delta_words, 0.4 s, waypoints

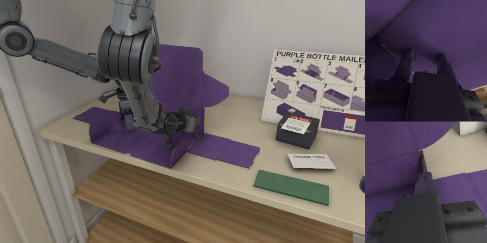R 35 483 904, 51 37 77, 83 0 -55, 2. L -238 552 1019, 0 100 0, 27 0 -96, 50. Base. Camera 567, -2 47 88, 100 3 0

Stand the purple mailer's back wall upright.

R left 4 down 10 near 10 tipaway 1 close 2 L left 2 up 70 away 1 tipaway 0 open 18 B500500500
